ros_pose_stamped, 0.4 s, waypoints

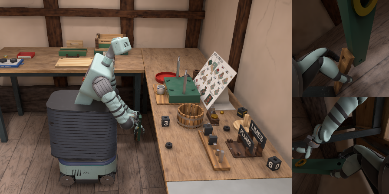R 417 180 419, 56 39 -73, -7 90 42, 35, tips 13 10 105, 19 56 105, 3 59 105. L 419 283 179, -12 -23 -97, -99 -6 14, 63, tips 13 -2 105, 11 -77 105, 2 -77 105. Base. Camera 343 -1838 1689, 6 88 -47, 100 -5 3
right_pose: {position: {x: 0.4174, y: 0.1801, z: 0.4193}, orientation: {x: 0.031, y: 0.930, z: 0.218, w: 0.295}}
right_gripper: {position: 0.0351}
right_thumb: {thumb_x: 0.0131, thumb_y: 0.0099, thumb_z: 0.1047}
right_index: {index_x: 0.0186, index_y: 0.0564, index_z: 0.1050}
right_middle: {middle_x: 0.0032, middle_y: 0.0587, middle_z: 0.1050}
left_pose: {position: {x: 0.4191, y: 0.2826, z: 0.1788}, orientation: {x: 0.726, y: -0.675, z: 0.035, w: 0.127}}
left_gripper: {position: 0.0627}
left_thumb: {thumb_x: 0.0134, thumb_y: -0.0018, thumb_z: 0.1051}
left_index: {index_x: 0.0115, index_y: -0.0773, index_z: 0.1046}
left_middle: {middle_x: 0.0023, middle_y: -0.0770, middle_z: 0.1054}
base: {forward: 0.0000, left: 0.0000, turn_left: 0.000}

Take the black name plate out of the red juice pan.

right_pose: {position: {x: 0.4169, y: 0.1800, z: 0.4213}, orientation: {x: 0.032, y: 0.929, z: 0.221, w: 0.295}}
right_gripper: {position: 0.0204}
right_thumb: {thumb_x: 0.0162, thumb_y: 0.0459, thumb_z: 0.0948}
right_index: {index_x: 0.0170, index_y: 0.0364, index_z: 0.0970}
right_middle: {middle_x: 0.0029, middle_y: 0.0460, middle_z: 0.0995}
left_pose: {position: {x: 0.4186, y: 0.2824, z: 0.1790}, orientation: {x: 0.726, y: -0.675, z: 0.035, w: 0.127}}
left_gripper: {position: 0.0568}
left_thumb: {thumb_x: 0.0124, thumb_y: -0.0038, thumb_z: 0.1051}
left_index: {index_x: 0.0126, index_y: -0.0737, index_z: 0.1046}
left_middle: {middle_x: 0.0033, middle_y: -0.0718, middle_z: 0.1054}
